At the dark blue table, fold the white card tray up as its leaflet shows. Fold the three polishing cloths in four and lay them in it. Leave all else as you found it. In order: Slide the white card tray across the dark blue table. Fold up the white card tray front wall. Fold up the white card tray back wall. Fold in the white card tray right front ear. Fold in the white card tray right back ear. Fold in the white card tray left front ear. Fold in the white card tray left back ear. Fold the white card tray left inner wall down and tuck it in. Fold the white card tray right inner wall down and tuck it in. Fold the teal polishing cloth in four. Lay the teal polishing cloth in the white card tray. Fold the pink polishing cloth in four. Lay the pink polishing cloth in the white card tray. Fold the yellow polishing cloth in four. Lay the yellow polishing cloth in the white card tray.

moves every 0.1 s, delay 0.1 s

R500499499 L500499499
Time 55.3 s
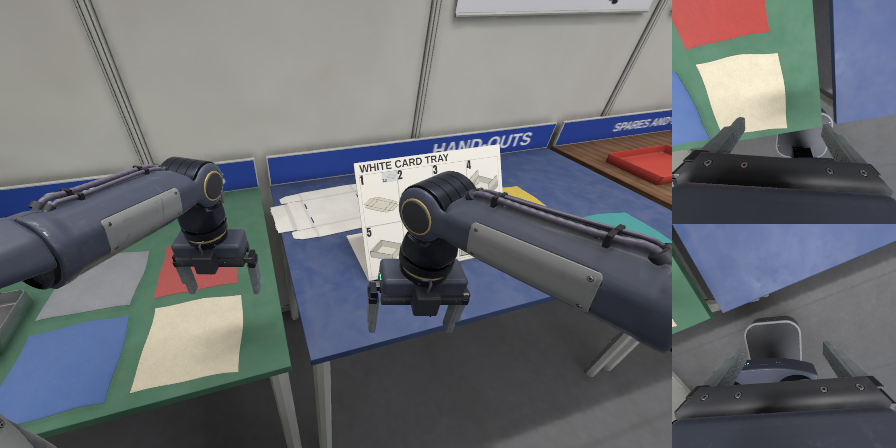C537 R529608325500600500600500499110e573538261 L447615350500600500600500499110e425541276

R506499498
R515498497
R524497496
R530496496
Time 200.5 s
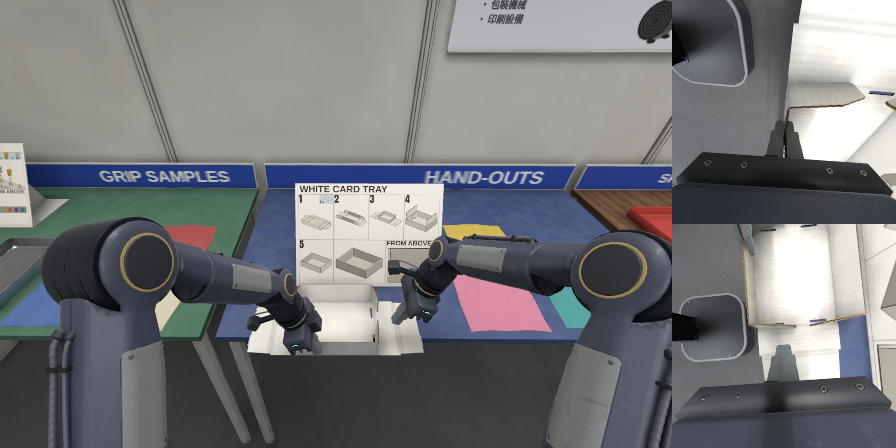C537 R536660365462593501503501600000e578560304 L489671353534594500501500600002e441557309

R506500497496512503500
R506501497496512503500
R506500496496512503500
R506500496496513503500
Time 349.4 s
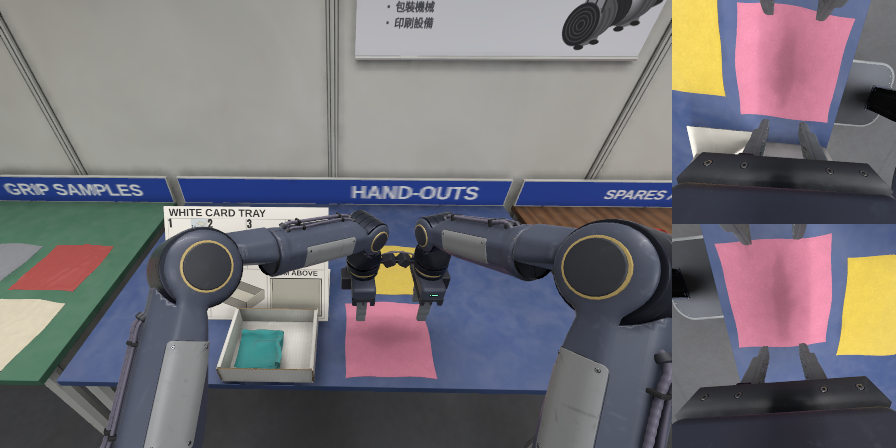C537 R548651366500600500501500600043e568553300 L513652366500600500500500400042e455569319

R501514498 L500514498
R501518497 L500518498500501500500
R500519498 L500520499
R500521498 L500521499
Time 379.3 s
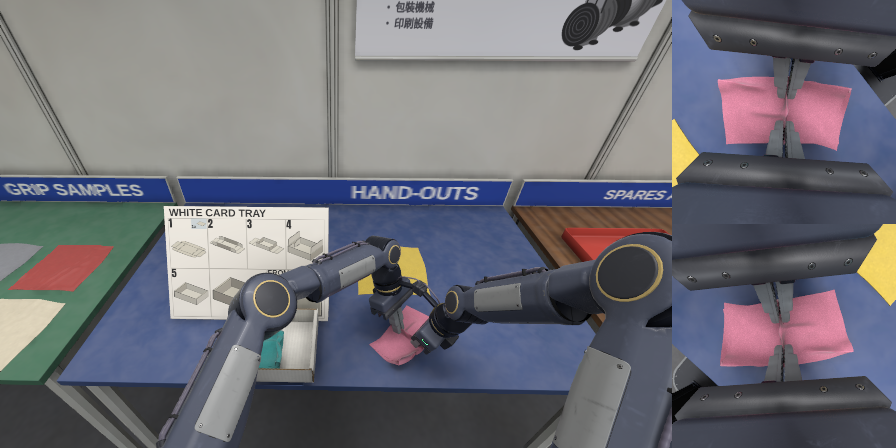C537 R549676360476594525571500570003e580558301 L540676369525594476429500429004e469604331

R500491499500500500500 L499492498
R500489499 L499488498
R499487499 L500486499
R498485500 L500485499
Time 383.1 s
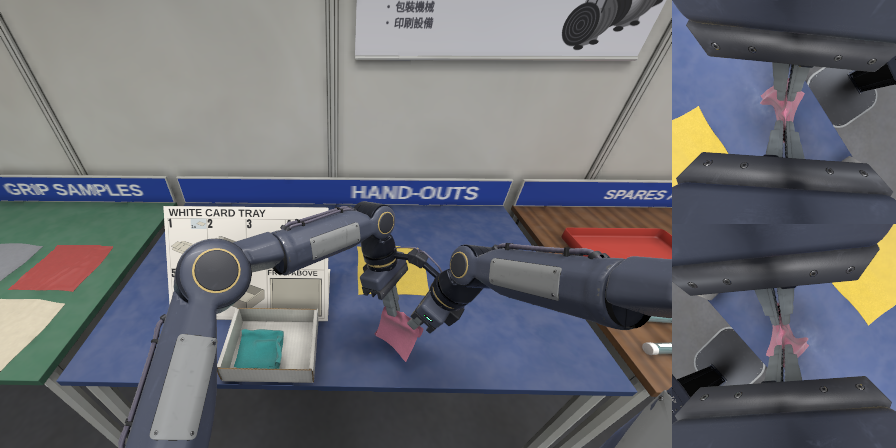C537 R540646352472594519562502578003e578545280 L531646359525594477438498421004e454580325

R481496481499492501500 L480496479498492501500
R481496481499492501500 L479495477498492500500
R481496480498491501500 L478495476498492501500
R478496479498491501500 L477496476498491501500
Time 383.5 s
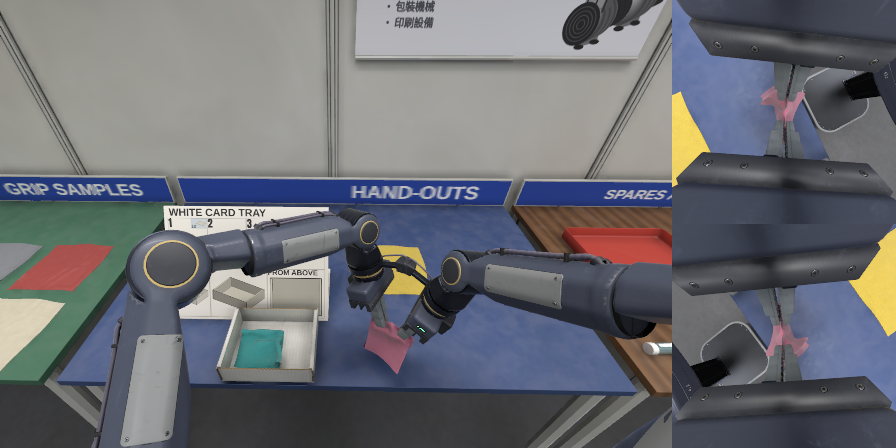C537 R533644345469594515553504585003e577544277 L523644351527594478447495415004e443573322

R477497479498491501500 L476497477498491501500
R475498480498491501500 L473498477498491501500
R475498481498491501500 L473498477497491501500
R473499481497490501500 L472499477497491501500
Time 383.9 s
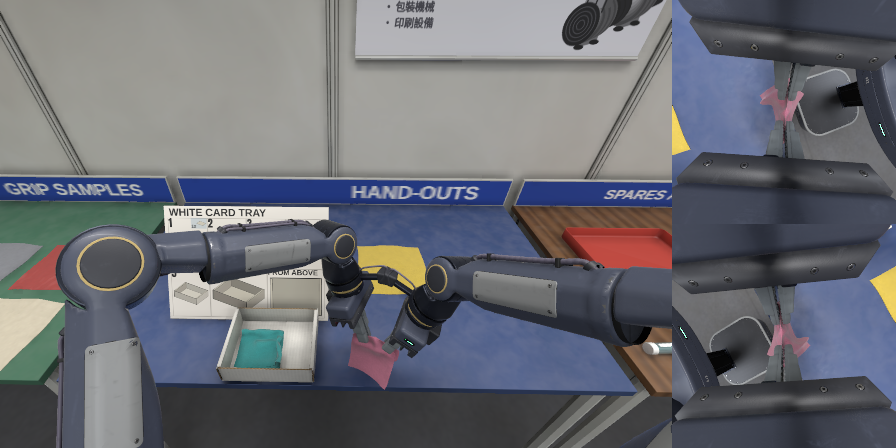C537 R524643336466594508541508591003e576543277 L513643341529594480459493409003e432565314

R473499481497490501500 L472499478497491501500
R473499482497491501500 L472499478497491501500
R474499482497491501500 L473499478497491501500
R474500482497491501500 L473499478497491501500
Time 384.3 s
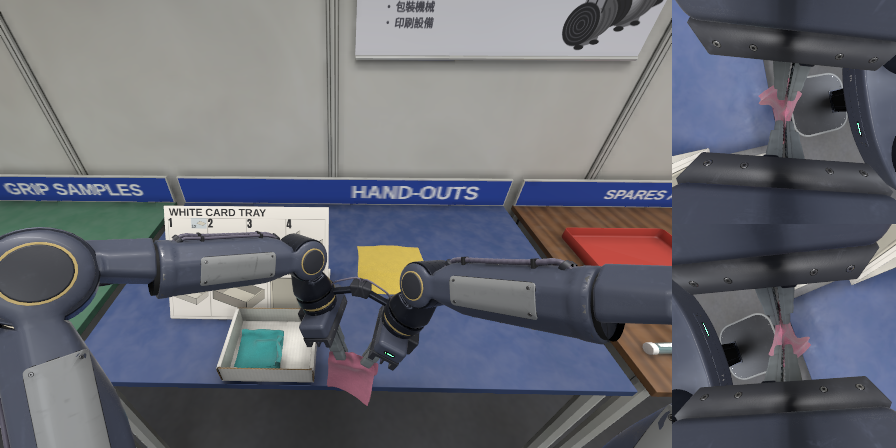C537 R512643329464593499528512595003e574543280 L501643332530593480472488405003e422559305

R474499483498491501500 L474499480497492501500
R474500484498492501500 L474499481497492501500
R475500487498493501500 L474500484498493500500
R475500490497494500500 L474501487498494500500
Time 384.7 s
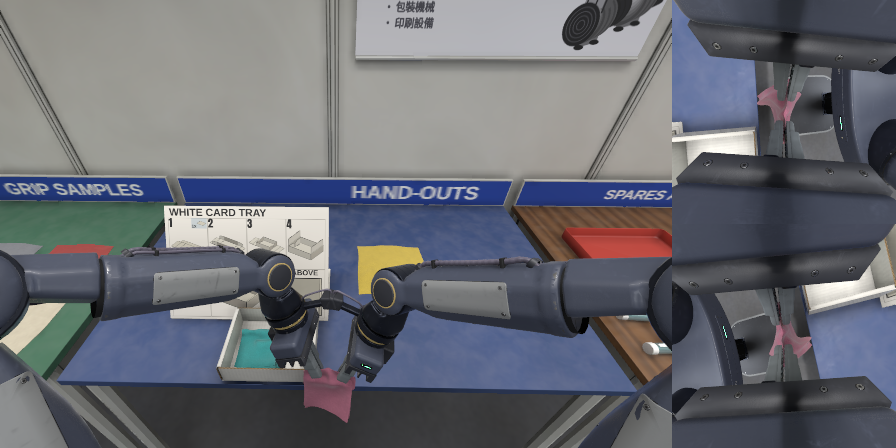C537 R501643322464593491515516598003e570544284 L489643324532593480485484402003e415553293

R474500493497495500500 L474501491497495501500
R474501495498496500500 L475501494497496501500
R476501497498496501500 L476501495497497500500
R478501498498497501500 L478501496498497500500
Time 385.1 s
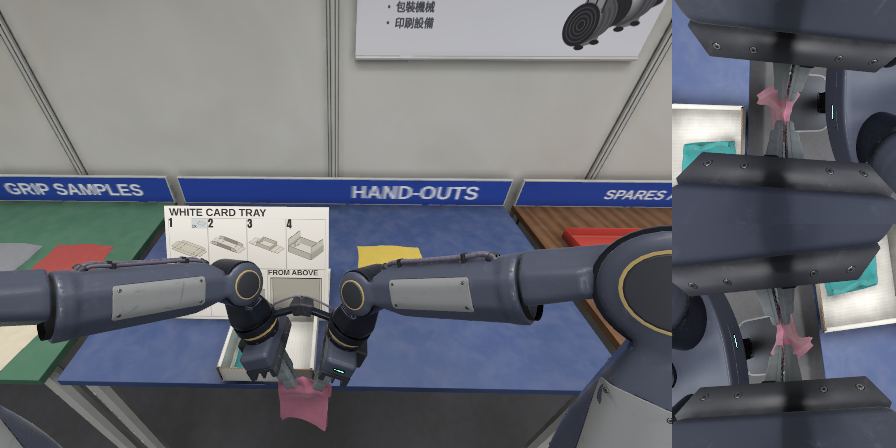C537 R490643319465592484508520598003e564546291 L478643320533592479493481402003e410550284

R480501499498497501500 L480500497498497500500
R483501498499497500500 L482500498498497501500
R485501498499498500500 L484501498
R487500498499498500500 L487500498499498500500
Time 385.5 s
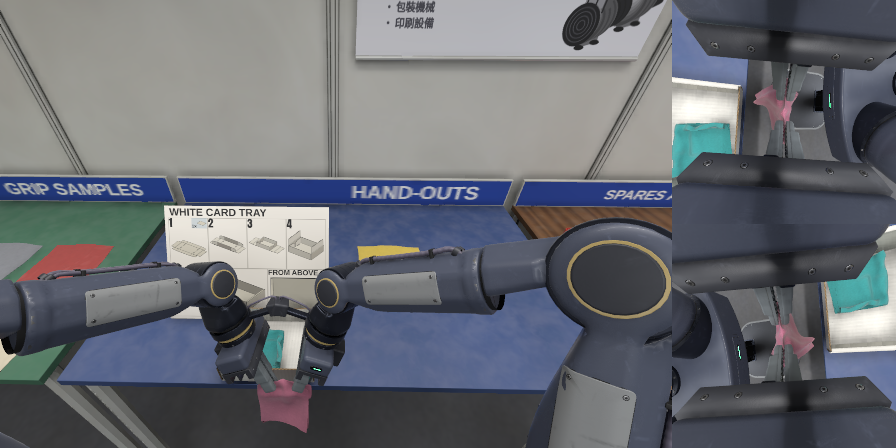C537 R481644319465592480503522597003e559549297 L469644319534591478497477403003e408549279

R490500499 L490500498499498500500
R493500499 L493500498
R495500499499499500500 L495500498
hold
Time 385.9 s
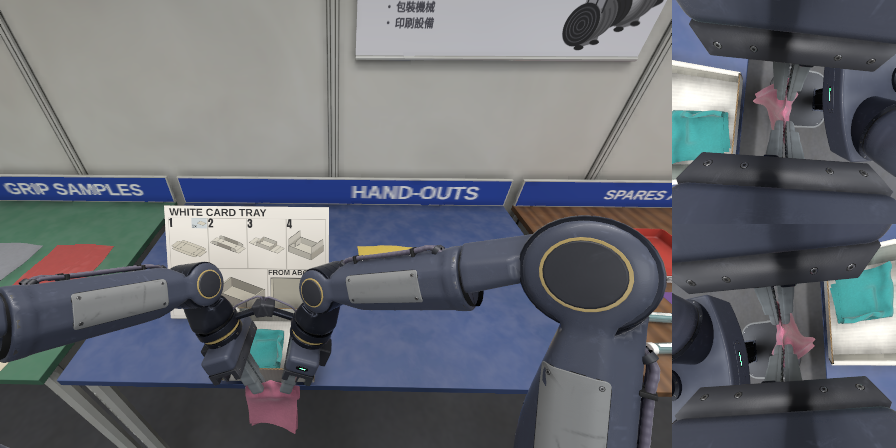C537 R476644318466592478501523597003e555550299 L464644318534591477499476403003e408549276

R500499499
L501499499500499500500
hold
hold
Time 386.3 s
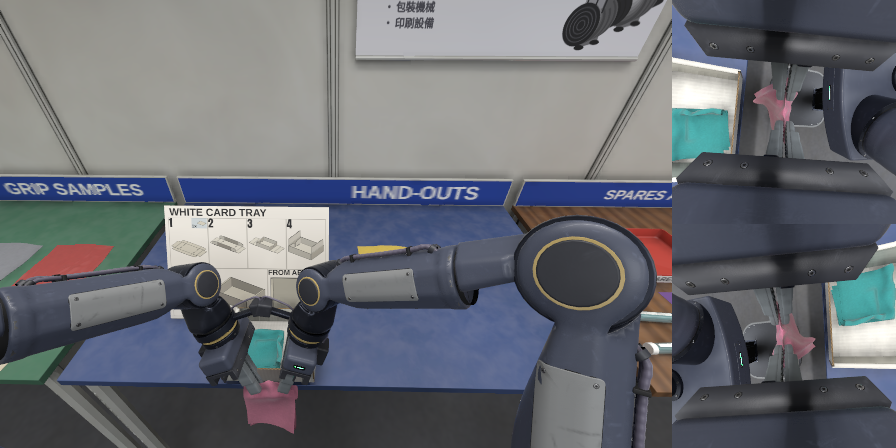C537 R475644318466591477501524597003e555550300 L464644318534591477499476403003e407549276

hold
R501500499
R502500499 L501500499
hold
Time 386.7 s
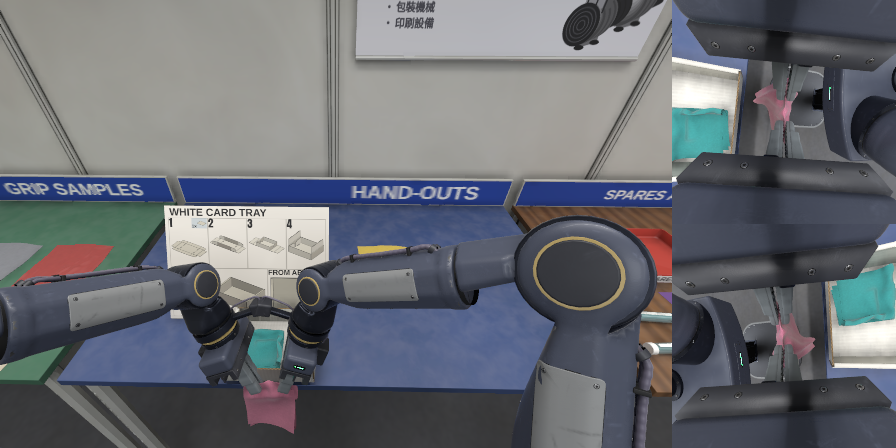C537 R475644318466591477501524597003e555550300 L464644318535591477500476403003e407549276

hold
hold
hold
R501499501500500501500 L501500502499500501500
R501499503499500501500 L502500504498501501500
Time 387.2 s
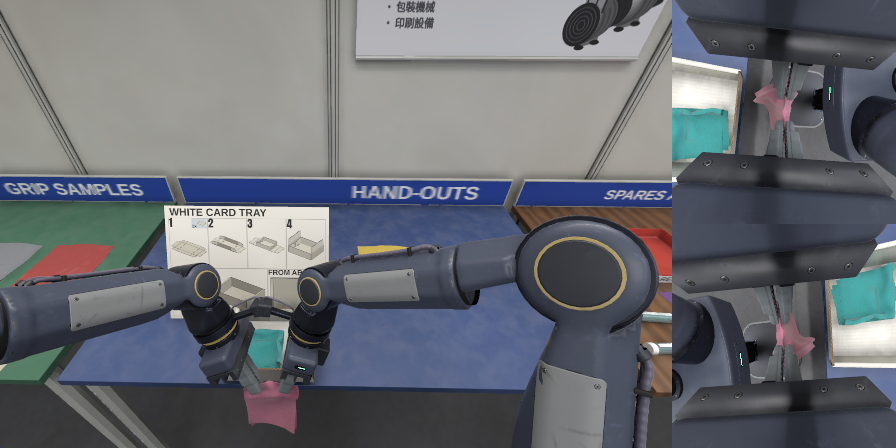C537 R476644318466591477500524597003e555550300 L464644318534591477500476403003e407549276

R501500505498500501500 L502501505497501500500
R501501505497500500500 L501502505
R501502506497500500500 L501501506498499500500
R502502506497500500500 L502501506497499500500
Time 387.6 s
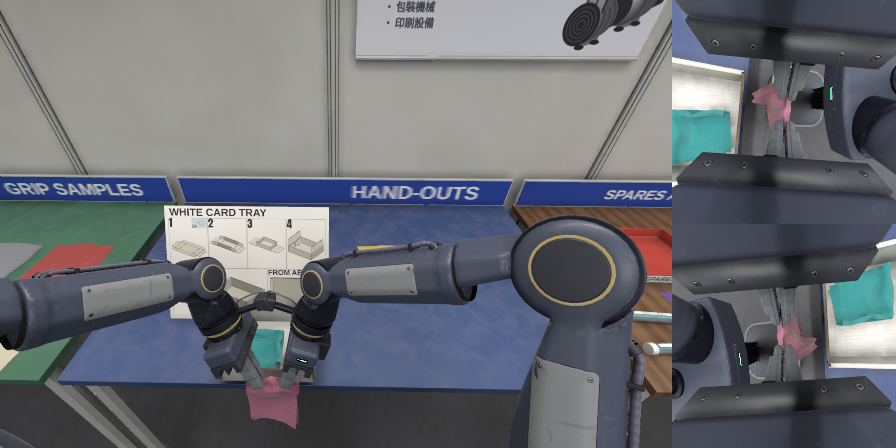C537 R476645321465590474500528596003e555552302 L464645321534590474499473404003e407551280

R502502507497500500500 L502502507497500500500
R502502507497500500500 L502503508497500500500
R501503509497500500500 L501503509497500500500
R502503509497500500500 L501503509497500501500
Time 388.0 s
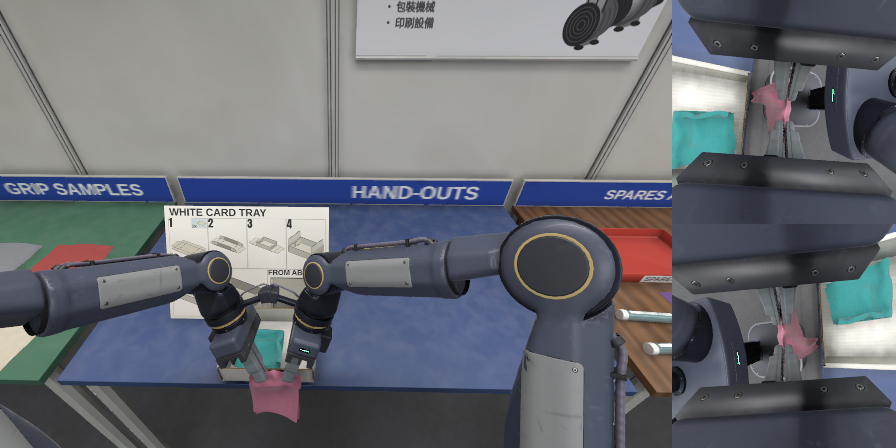C537 R477646324465589470500532595003e555555305 L465646325534589470499468405003e406554286

R501504510 L501504509497500501500
R501504510499500500500 L501504510498500500500e497512515
R500504511498500500500 L501504511
R500504512 L501505512499500500500
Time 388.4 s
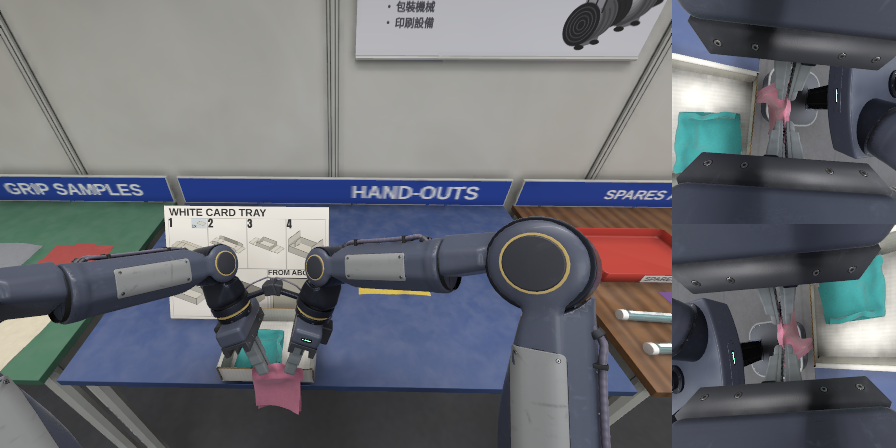C537 R477648329466588467501535594003e554558309 L465648329534588466499464407004e406558292

R501505512499500500500 L501505512
R501506512499500500500 L501505513499500500500
R501506513 L500506513
R501507513 L500507512
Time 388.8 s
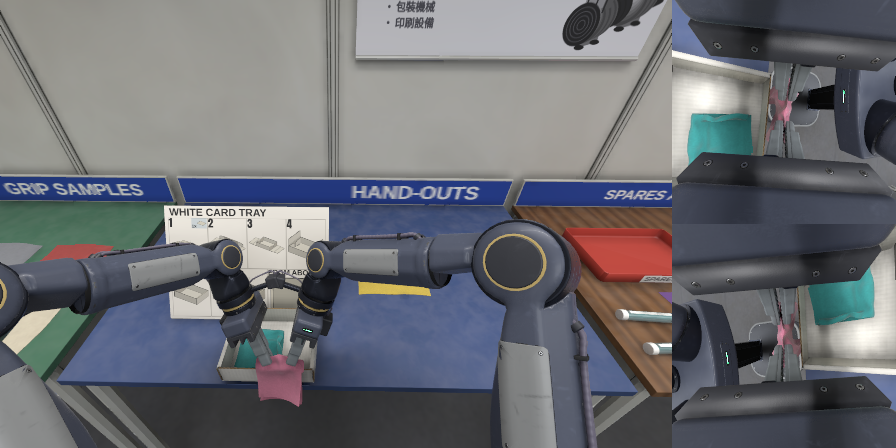C537 R477650335466587465501537593003e553562313 L465651335534587465499463407004e406562297

R500507512 L501507512
R500507512 L501507513
R501507513 L501507513
R501507513 L500507513
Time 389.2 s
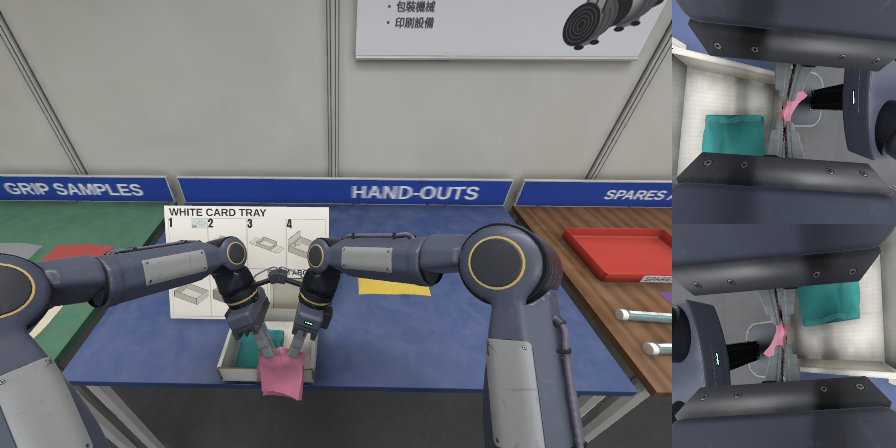C537 R477654340466587465501537593003e551566316 L465654341534587465499463407004e407566303

R500507513 L500507513
R500508513 L501507513
R501508513502500500500 L501508512502500500500
R501507513503500501500 L501508512503500500500
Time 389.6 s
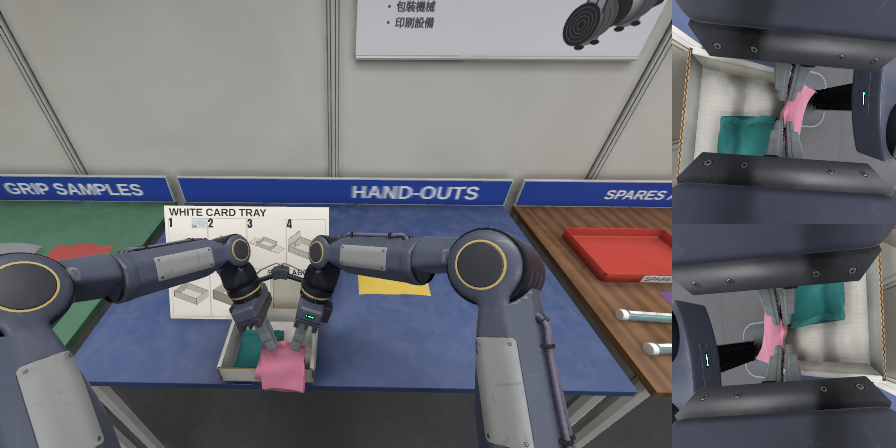C537 R477657346466587466501537593003e550570319 L465657347534587465499463407004e408570307

R501507512503500501500 L500507512503499500500
R501507512503500500500 L501506512503499500500
R501507512504500500500 L501507512503500500500
R500506511504500500500 L500507512504500501500
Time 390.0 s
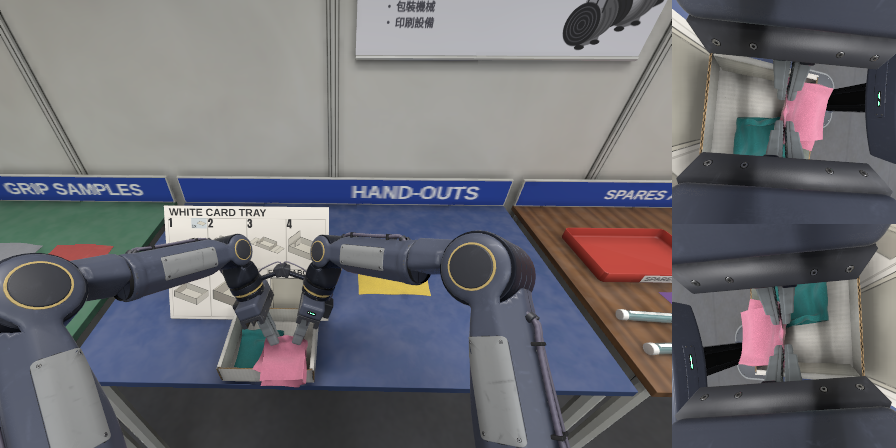C537 R477661352465589470500532595003e548573321 L465661352534589469499467406004e408573310

R500506511503501500500 L500506511504500501500
R500506511503500500500 L501506510504500500500
R501506510504500500500 L501506510503500500500
R501506509504500500500 L500506510503500500500
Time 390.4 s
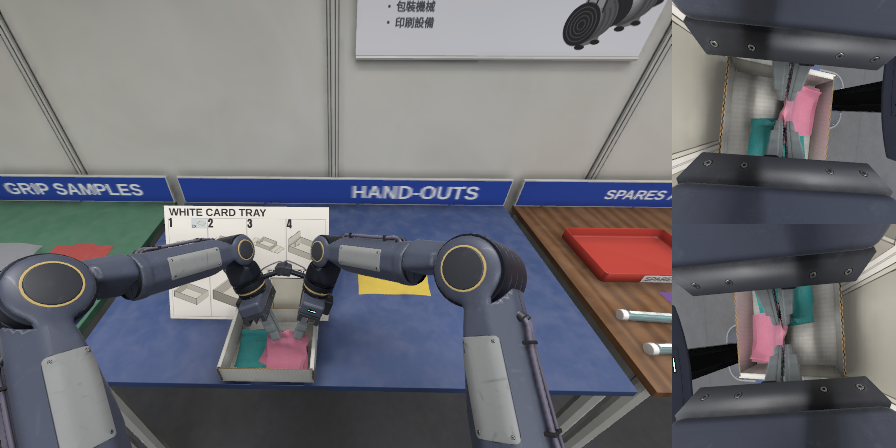C537 R477664357465590474500528596003e547575322 L465664357534590473499472404003e409575312

R500505509504500500500 L501505509504500500500
R500505509504500500500 L501505508504500500500
R501504507504500500500 L501504507504500500500
R501504506504500500500 L500504507504499500500
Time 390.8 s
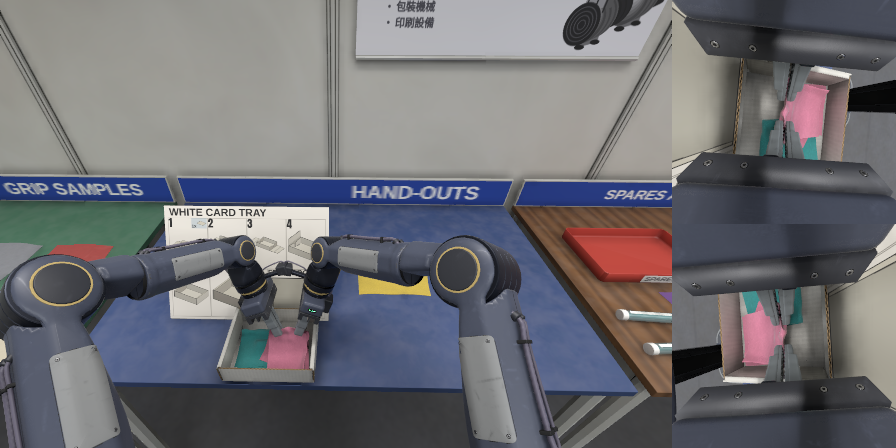C537 R477666361466592479501522597003e546577323 L465666361534591478499477403003e410577314

R501505505503500500500 L500505505504499500500
R500505504503500500500 L500505504503500500500
R500505503 L501505503502500500500
R500505502 L501505503
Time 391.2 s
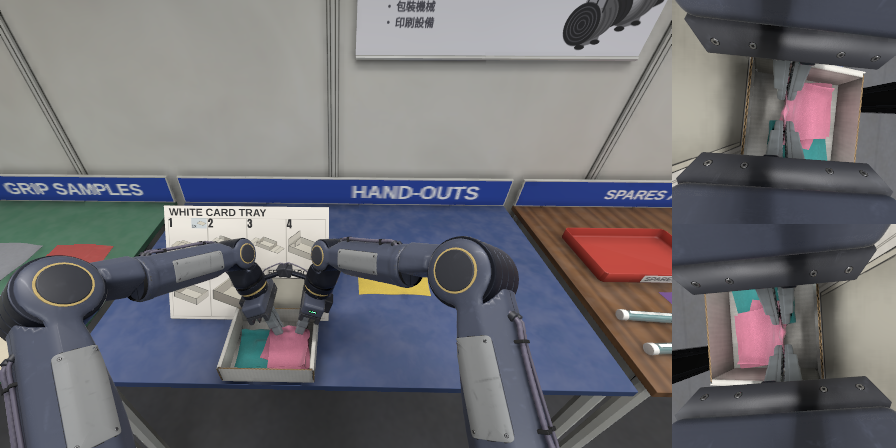C537 R477668364466592484501518598003e546577323 L465669364534592482499481402003e410578314

R501505502501500500500 L501505501501500500500
R501504501 L501504500
R501502499
hold
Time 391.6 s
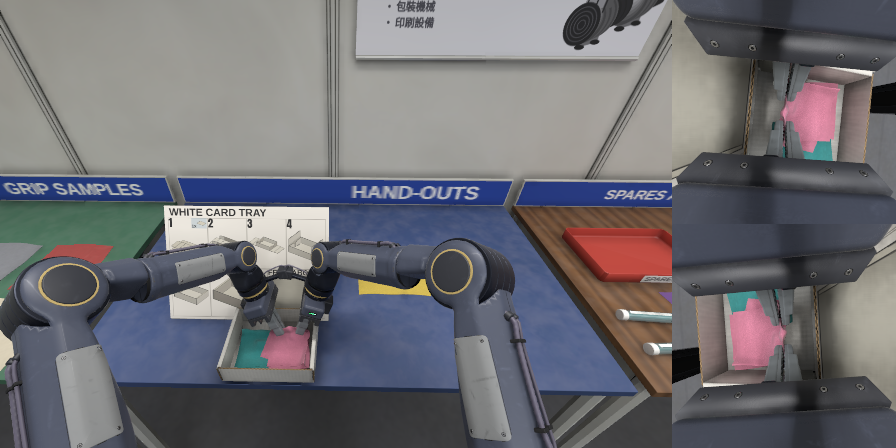C537 R477671365466593484501517599003e545579324 L465671365534592483499482402003e410580315

hold
R501497499 L500497499
R500494498 L499494498
R500491498 L499491498501500500500
R500490497 L500490497
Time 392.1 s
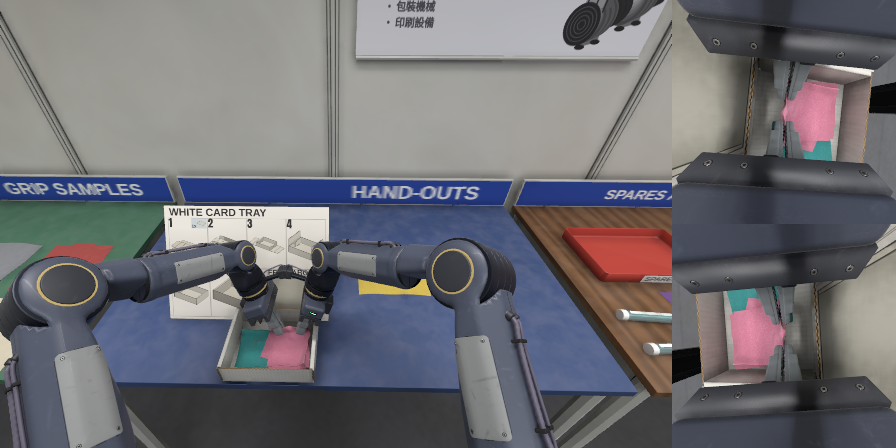C537 R477670365466593484501517599003e545578324 L465670365534593483499482402003e410579314

R501488497501500501500 L501488497501500500500
R501486497 L501486497
R501484497501500500500 L501484497501500500500
R500483496 L501482497
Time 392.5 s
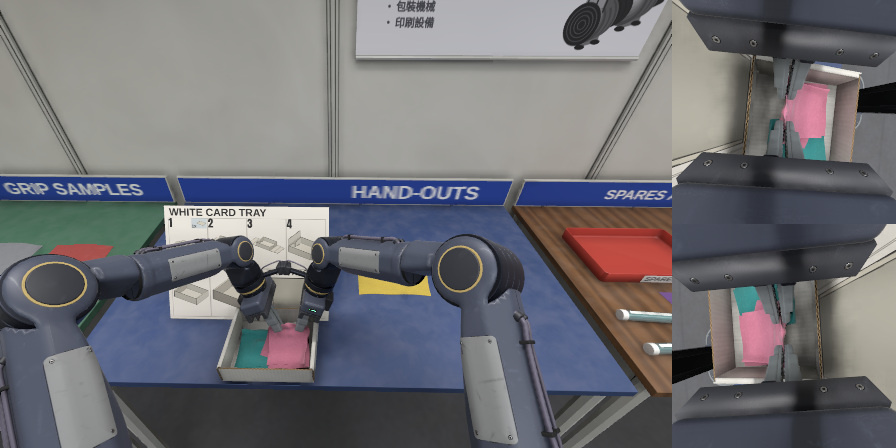C537 R477665364465592485501516599003e547575322 L465665364534593484499484401003e409576312

R501480495501499500500 L501480496501500501500
R501479495 L501480495502500501500
R501478494502500500500 L501479494
R500478493 L500477493
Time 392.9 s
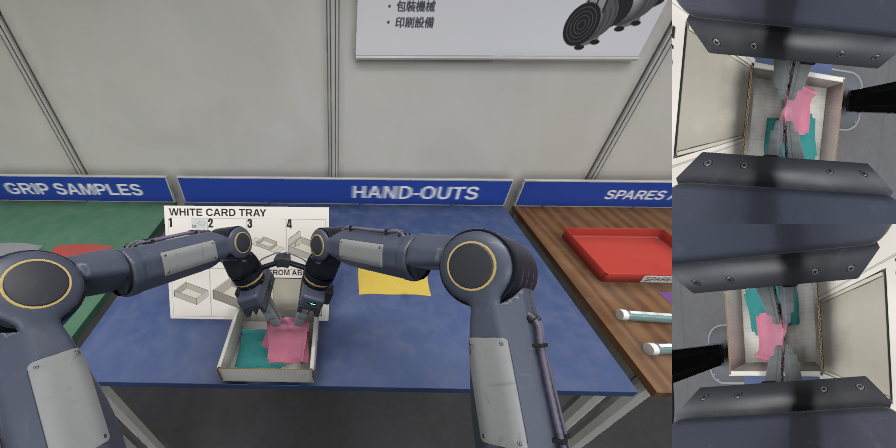C537 R477657362465593486500515599003e548570319 L465657362533593486499486401003e409571308

R501477491502500500500 L501476490501500499500
R501476489 L501476489502500500500
R500475488501500500500 L500476488502500500500
R500476487501500500500 L501476487
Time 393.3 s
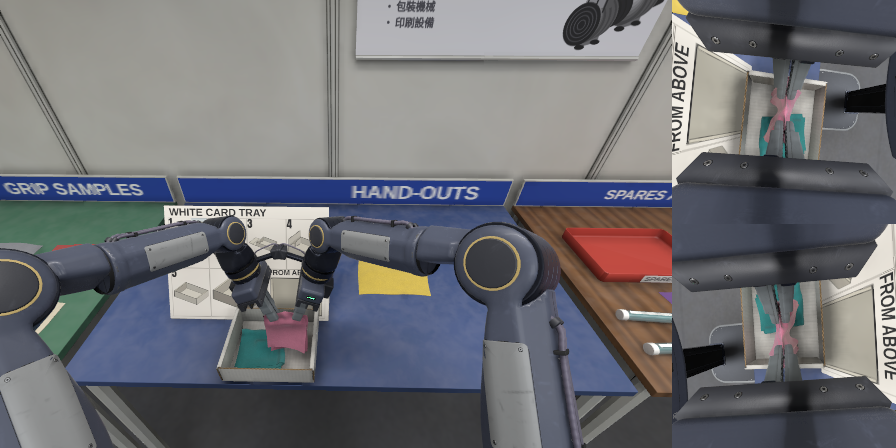C537 R477647359465593489501512599003e549564314 L465648359534593488499488401003e409564302

R501479485 L500479485501500500500e496489485
R501483482 L501484482
R501490477 L501490478
R501496473 L501495474499500500500
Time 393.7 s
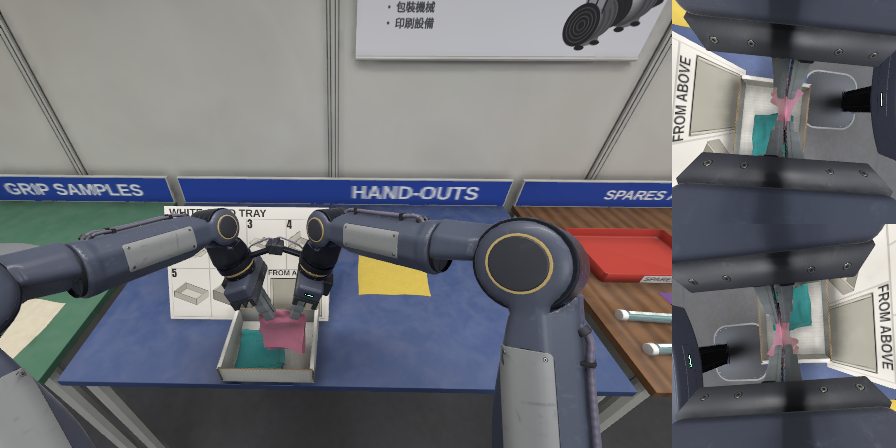C537 R477639353465593489501512599003e552558309 L465639353534594490499489401003e408559295

R501498472 L500498472
R501499472499500500500 L500499472499500500500
R501499473498500500500 L501499473499500500500
R500499474 L501499473498500500500
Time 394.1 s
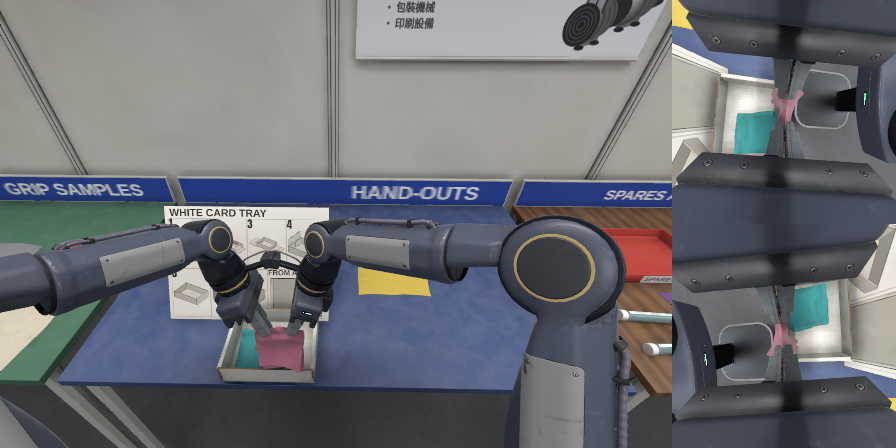C537 R477638342465593489501512599003e554553303 L465638342534593489499488401003e407554286

R500499475499499500500 L501499474498500500500
R501500475498499500500 L500500476498500500500
R501501477497500500500 L500501477498500500500
R501502479497500500500 L501502479497500500500
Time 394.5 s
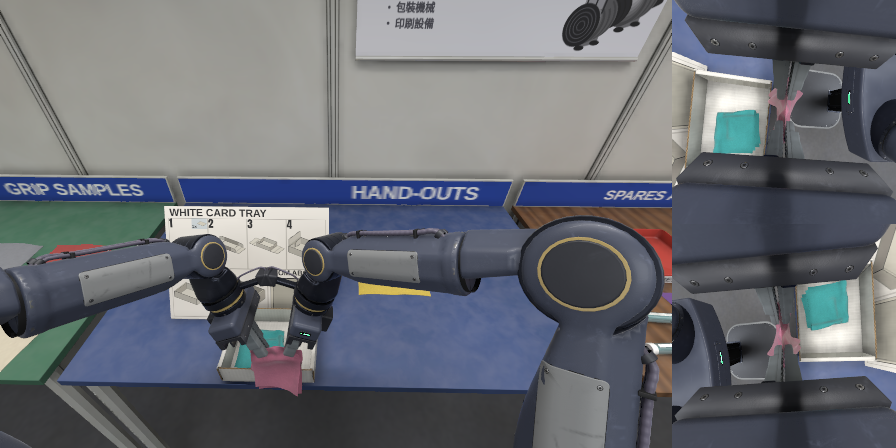C537 R477638331466593487500514599003e556550299 L465638331534593486499486401003e408550279

R500503481497500500500 L501503481496500500500
R500504483497500500500 L501504483496500500500
R501505487497500500500 L500505487497500500500
R501506489497500500500 L500506490498500500500
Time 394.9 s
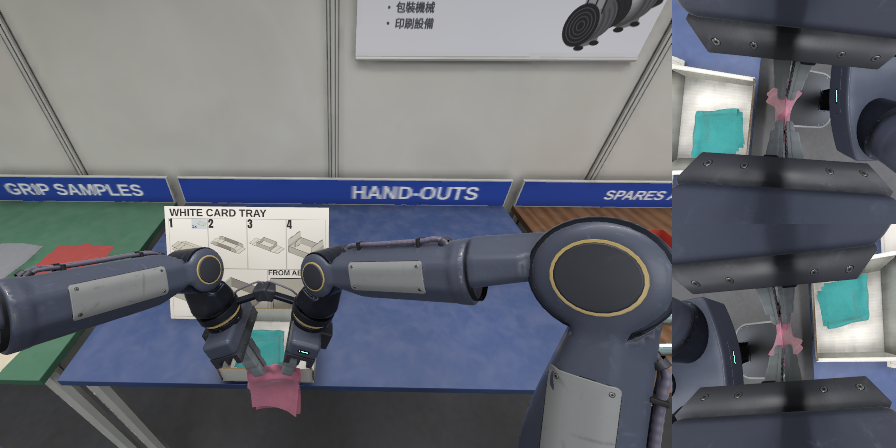C537 R477640323466592482501519598003e556549297 L465640323534592482500481402003e408548276

R501507492497500500500 L501507493498500500500
R500508495497500500500 L501507495498500500500
R500507497 L500506496498500500500
R501505498 L500505497
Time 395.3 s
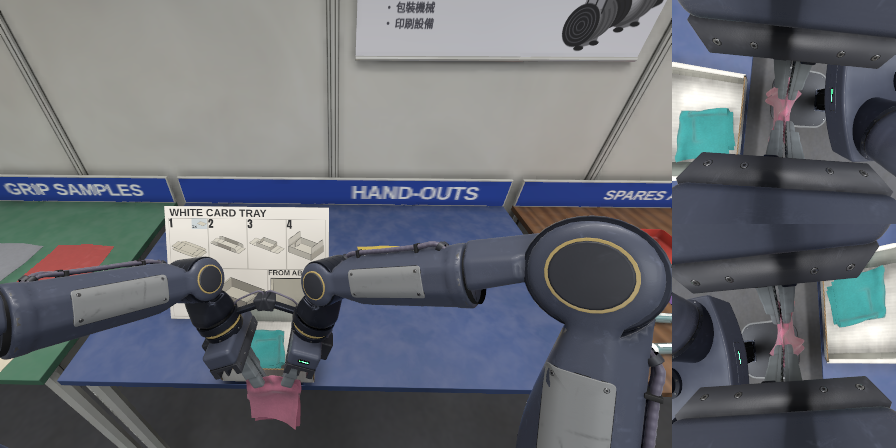C537 R477643320466591478501523597003e556550299 L465643320534592478499477403003e407549277

R501502498
L501501499
hold
hold
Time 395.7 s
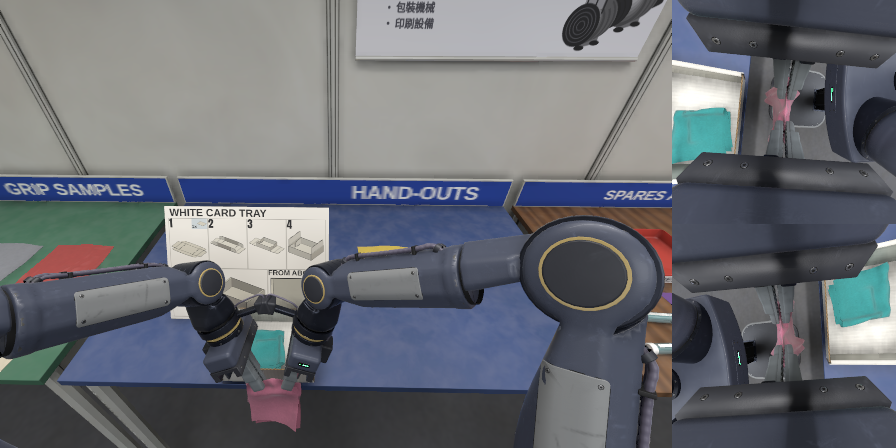C537 R477644320466591478501524597003e556550300 L465644320534591477499476403003e407550278

hold
hold
hold
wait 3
R500501501498500501500 L500499501499500500500
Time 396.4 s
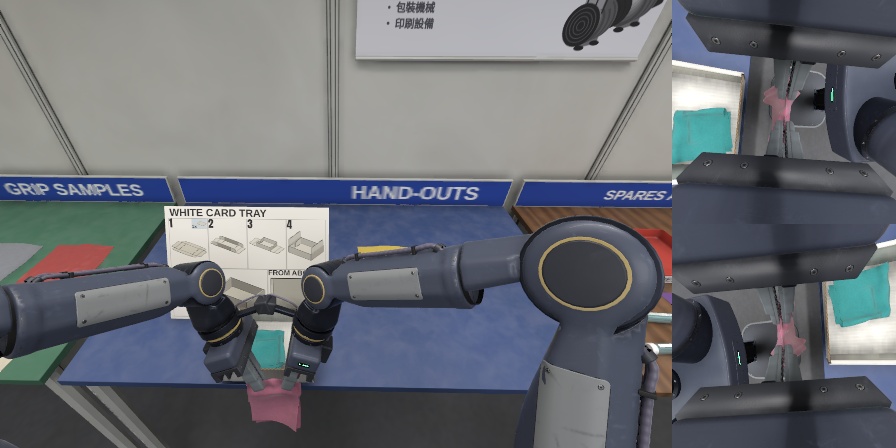C537 R477644320466591478501524597003e556550300 L465645320534591477499476403003e407550278

R500502503497500501500 L500500503497500500500
R500502504497499500500 L501501504497500501500
R501501505498500500500 L501502504497500501500
R501502504497500500500 L500502504498500500500
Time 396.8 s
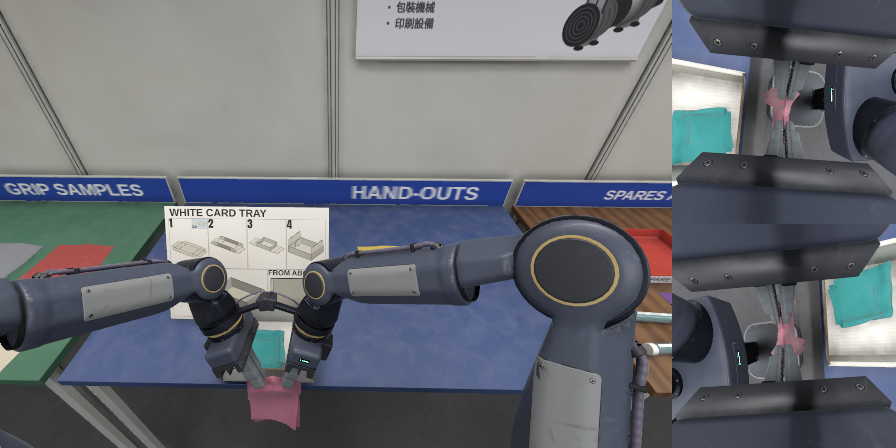C537 R477645321465590475500527596003e556552302 L465645321534591475500473404003e407551281

R501502505497500500500 L501502505498500500500
R500502505497500500500 L501502506497500500500
R500502506497500500500 L501502506496500500500
R501502506497500500500 L500502506497499500500
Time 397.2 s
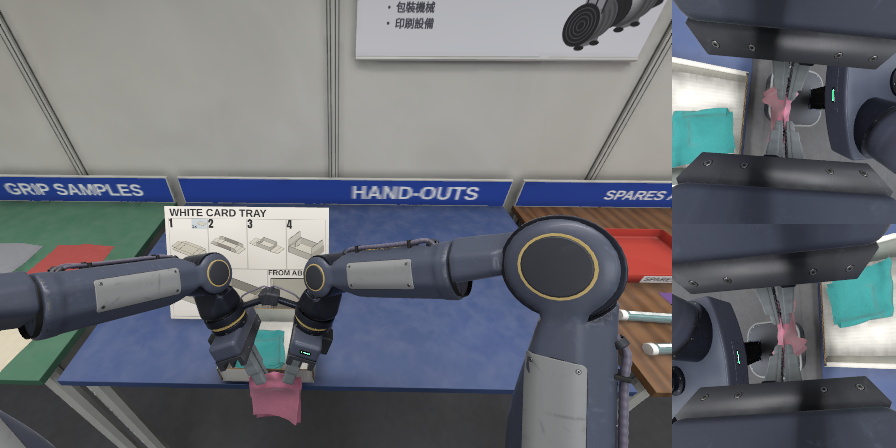C537 R477646323465589471500531595003e555554305 L465646324534590471499469405004e406554285

R501503506498500500500 L500502506498500500500
R500503507498500500500 L501503506498500500500
R500504508 L501504508
R501505508499500500500 L500505508499500500500
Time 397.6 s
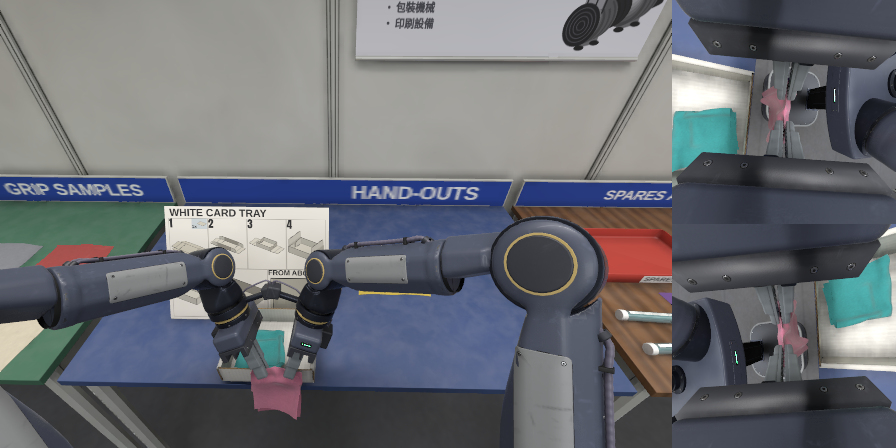C537 R477647327465588467500535594003e554557308 L465647327534588467499465406004e406557290

R501505508499500500500 L500505508499500500500
R501505508 L501505508499500500500
R501505509499500500500 L501505509499500500500
R500505509 L501505509
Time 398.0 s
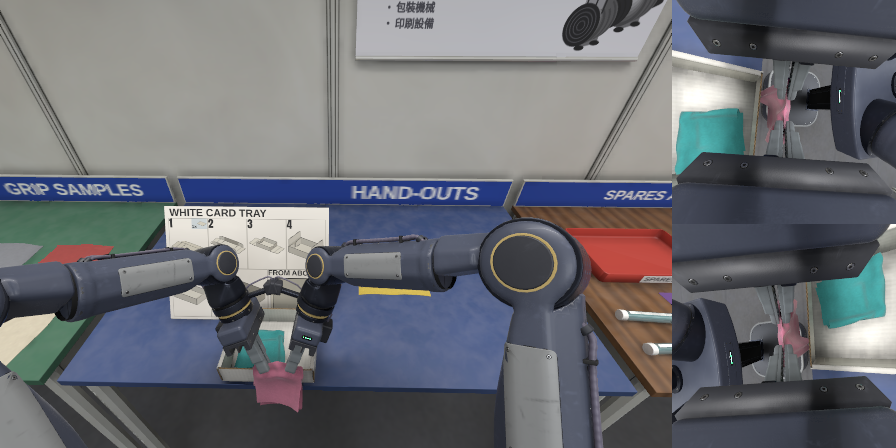C537 R477650330466588466500536593003e553560311 L465650331534588466499464407004e406560294

R500505509499500500500 L500505509499500500500
R501506509 L500506509
R501507509 L500506509
R500507509 L501507509
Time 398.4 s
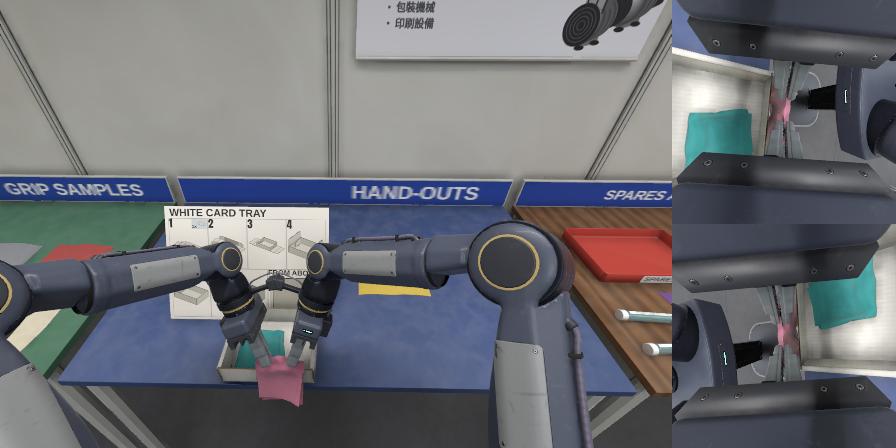C537 R477652335466587465500538593003e552563314 L465652335534587464499462407004e406563299

R500507509 L501507509
R501508509 L501507509
R501507509 L501507509
R500507508 L500508509
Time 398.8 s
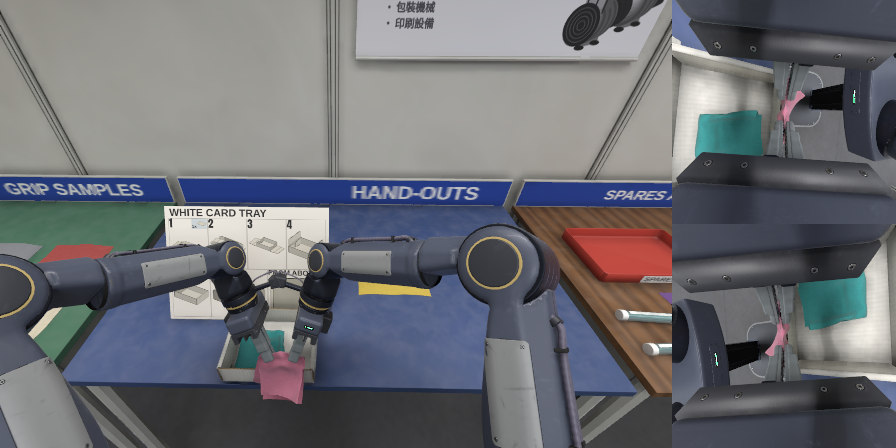C537 R477656339466587465500538593003e551567317 L465656339534587464499462407004e407567303

R500507509 L500508509
R501508509 L501508508
R501509508 L501508508
R501509507 L500509508
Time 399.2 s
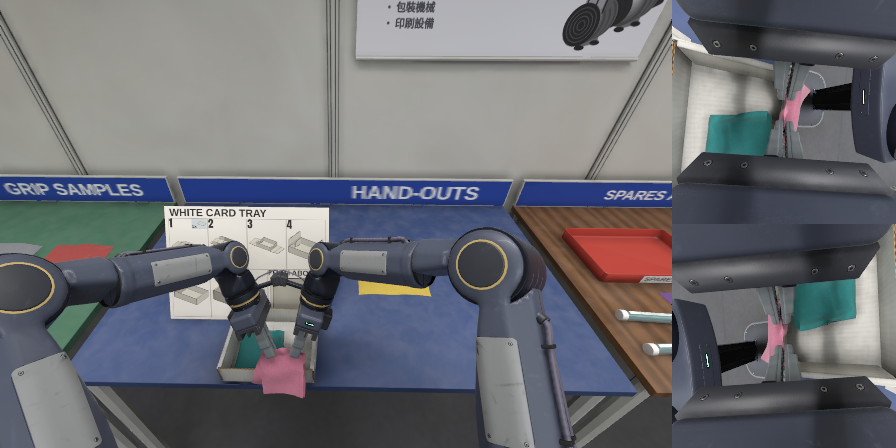C537 R477659343466587465500538593003e550570319 L465659343534587464499462407004e407570307

R500510507 L500510507
R500509507 L501509507
R501508507 L501508507
R501505504
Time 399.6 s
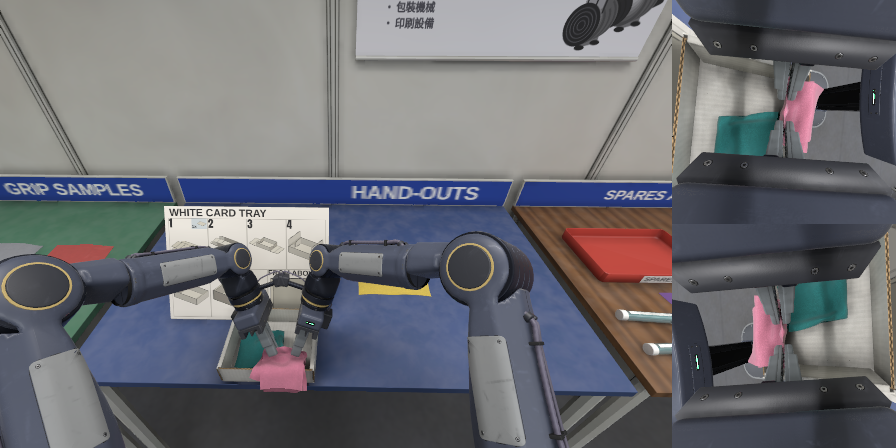C537 R477664347466587465500538593003e548574322 L465664347534587464499462407004e408574310

L500501500
hold
hold
L501499499
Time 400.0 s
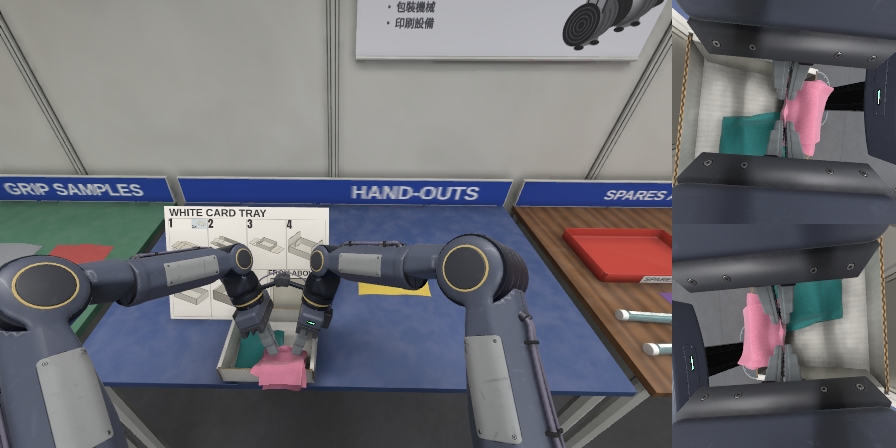C537 R477665348466587465500538593003e548576323 L465665348534587465499463407004e408575311

hold
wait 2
R501497500 L501497500
R501494500502500501500 L502495500502500500500
R501491500503500501500 L502492500503500500500
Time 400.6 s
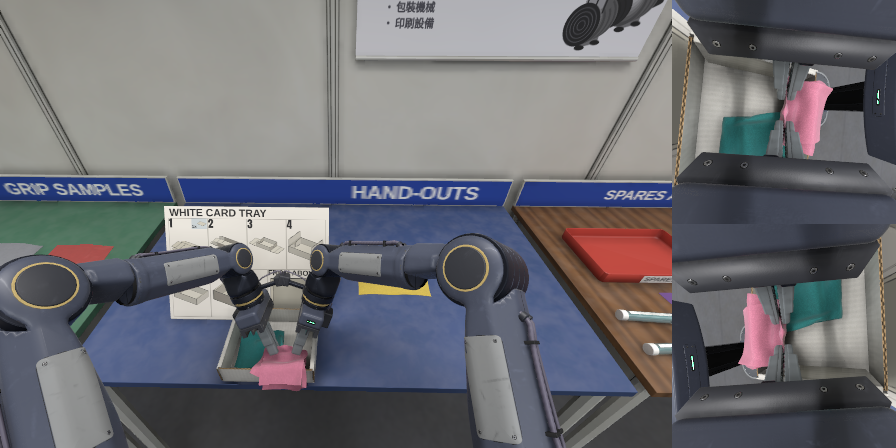C537 R477665348466587465500537593003e548575322 L465664348534587465499463407004e408575311

R501489500504500500500 L501489500504499501500
R501486500505500500500 L500486501505499500500e497492491
R501484501506500500500 L500484501506500500500e496492490
R500482501507500500500 L500482501506500500500
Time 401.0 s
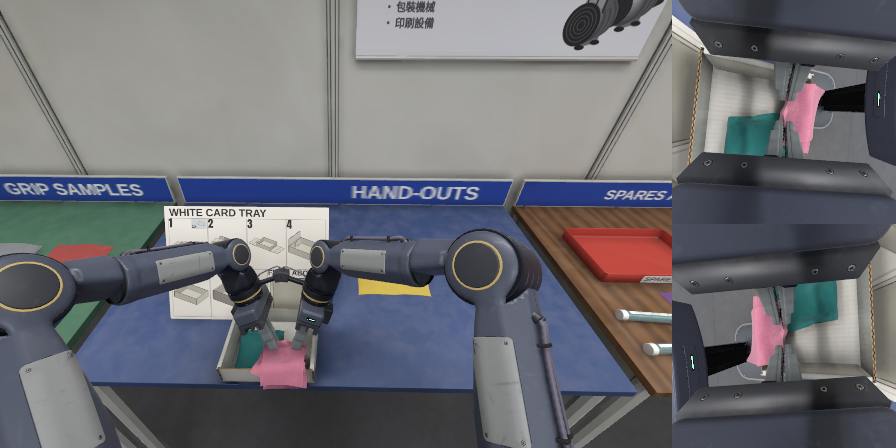C537 R477659349465589471500531595003e549571320 L465659349534589471500469405004e408571308

R501481501507500500500 L501481501507500500500
R501480502507500500500 L501480501508500500500
R501479502508500500500 L501479502508500500500
R500480502509500500500 L500481502508500500500
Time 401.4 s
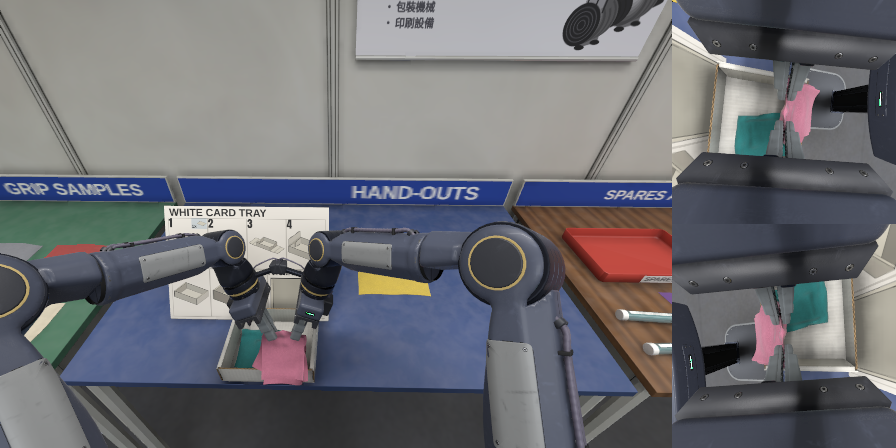C537 R477651350465592481500520598003e550564315 L465651350534592481500480402003e407565301

R500481503509500500500 L500482503509500500500
R501483503508500500500 L501482503509500500500
R501484502508500500500 L501483503508500500500
R501486501507500500500 L501487502506500500500
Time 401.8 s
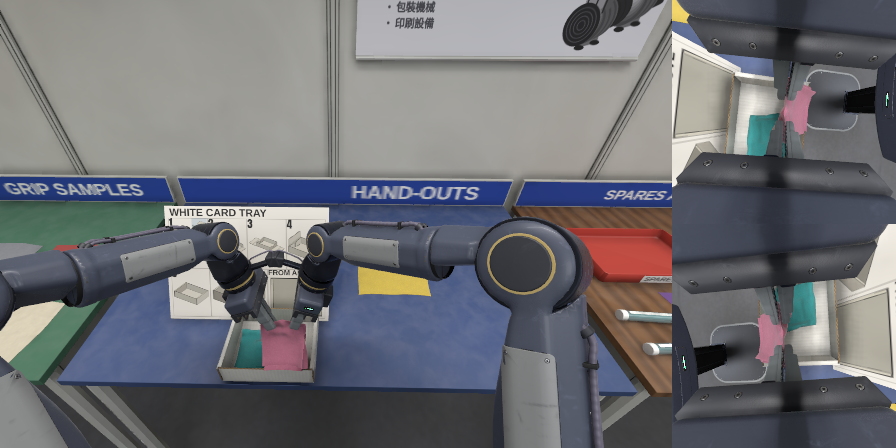C537 R477644351465594493501508600003e551558309 L465644351534594493500492400003e407559295

R500488501505500500500 L501489501505500500500
R501492501503500500500 L501491501504500500500
R501495501503500500528 L500494500503500500500
R501497500
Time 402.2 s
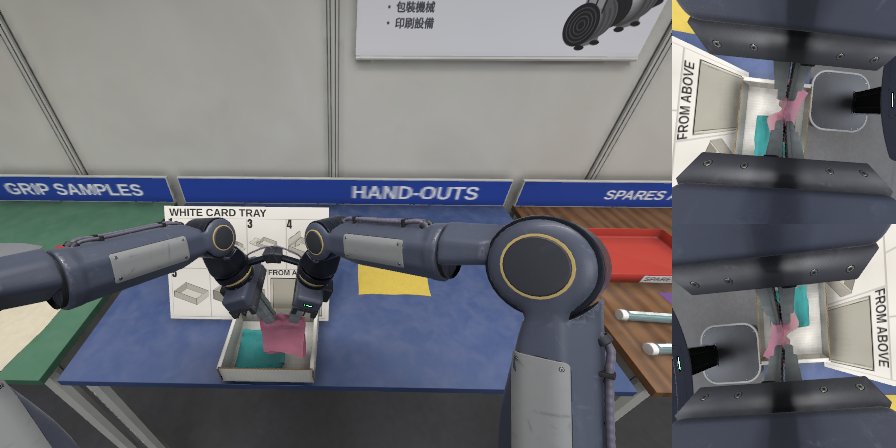C537 R477640352466594499501501600003e552555305 L465640352534594499500499400003e407556291

hold
R500499499 L501499499
hold
hold
